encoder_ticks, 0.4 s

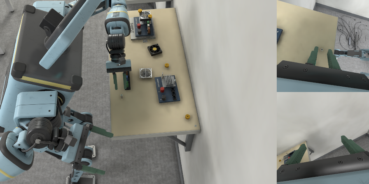R joints 115 132 -35 144 105 -65 -137, 289 -451 342, 85 -15 -51, -25 -96 -13, 110. L joints 114 40 -92 136 -102 49 9, 339 2 66, 0 -64 -77, -100 -1 0, 30. Torso joints 386. Base. Camera 386 -881 1272, 2 57 -82, 100 -8 -3
3354,3550,1647,3683,3238,1310,487,110,3343,2506,1001,3598,892,2611,2146,30,386,0,0,2048

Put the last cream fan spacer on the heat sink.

3354,3550,1647,3683,3238,1310,487,110,3306,2464,963,3570,810,2591,2177,29,386,0,0,2048
